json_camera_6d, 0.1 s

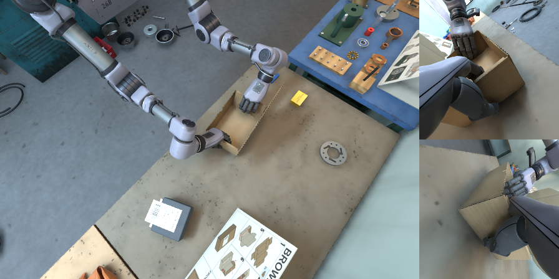R 48 24 827, 50 46 73, 54 -83 15, 3, tips 13 41 123, 21 59 124, 5 60 125, -12 61 122, -31 63 109. L 174 -163 883, -1 42 91, 63 -70 34, 34, tips 15 -30 124, 23 -79 126, 5 -79 126, -13 -76 122, -33 -69 110. Base. Camera 802, -5 -35 -93
{"right": {"position": [0.048, 0.024, 0.827], "rotation": [-0.678, -0.320, 0.662, 0.542, -0.826, 0.154], "gripper": 0.003, "thumb": [0.013, 0.041, 0.123], "index": [0.021, 0.059, 0.124], "middle": [0.005, 0.060, 0.125], "ring": [-0.012, 0.061, 0.122], "little": [-0.031, 0.063, 0.109]}, "left": {"position": [0.174, -0.163, 0.883], "rotation": [-0.780, -0.572, 0.254, 0.626, -0.704, 0.337], "gripper": 0.034, "thumb": [0.015, -0.030, 0.124], "index": [0.023, -0.079, 0.126], "middle": [0.005, -0.079, 0.126], "ring": [-0.013, -0.076, 0.122], "little": [-0.033, -0.069, 0.110]}, "base": [0.000, 0.000, 0.000]}

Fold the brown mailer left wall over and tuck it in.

{"right": {"position": [0.046, 0.025, 0.837], "rotation": [-0.674, -0.316, 0.668, 0.540, -0.827, 0.154], "gripper": 0.000, "thumb": [0.020, 0.075, 0.103], "index": [0.021, 0.042, 0.117], "middle": [0.005, 0.051, 0.121], "ring": [-0.012, 0.055, 0.120], "little": [-0.031, 0.060, 0.109]}, "left": {"position": [0.176, -0.168, 0.883], "rotation": [-0.772, -0.581, 0.258, 0.635, -0.681, 0.364], "gripper": 0.031, "thumb": [0.015, -0.033, 0.124], "index": [0.023, -0.078, 0.126], "middle": [0.005, -0.078, 0.126], "ring": [-0.013, -0.074, 0.122], "little": [-0.033, -0.068, 0.110]}, "base": [0.000, 0.000, 0.000]}
